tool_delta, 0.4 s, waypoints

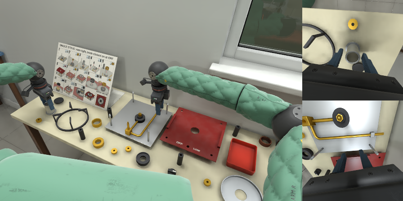R 53 622 701, 7 100 -2, 32 -1 95, 40. L -539 679 788, 0 100 0, -80 0 59, 58. Base. Camera 731, 1 63 78, 100 -2 0

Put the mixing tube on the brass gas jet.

R384515504497489466500 L500500503500500500478 B500500500
